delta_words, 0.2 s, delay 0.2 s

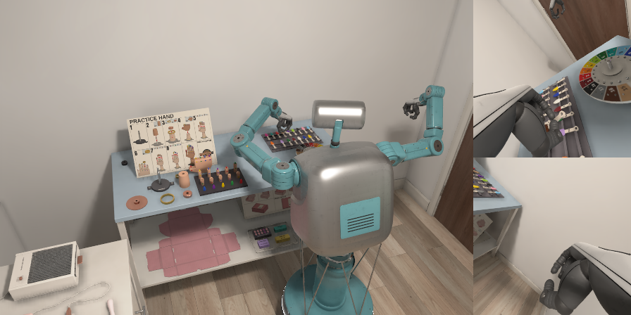R 910 1054 1823, 0 100 0, -29 0 96, 7, tips 18 31 106, 18 63 108, 6 44 74. L 236 1108 1786, -1 100 0, -79 -1 -62, 0, tips 18 -35 106, 19 -54 108, 6 -44 69. Base. Camera 1221, -1 58 81, 100 2 0

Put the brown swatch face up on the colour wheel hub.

R right 0 open 1t500500500i499501499m500500500 L right 30 up 51 near 25 ccw 12 tipright 1t500498499i500502499m500500499 B500500500
